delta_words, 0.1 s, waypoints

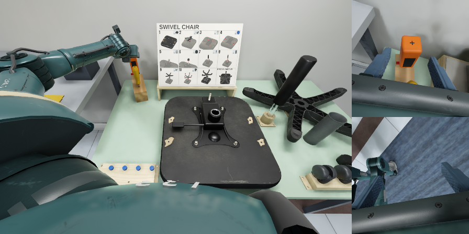R 484 337 -98, -1 100 -1, 85 0 -53, 110. L -237 351 744, -8 58 81, 100 1 9, 70. Base. Head 32 48. Camera 588, 0 74 67, 100 0 0

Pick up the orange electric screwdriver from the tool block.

R right 0 tipaway 1 L right 1 near 1 tipaway 0 B500500500 E498500
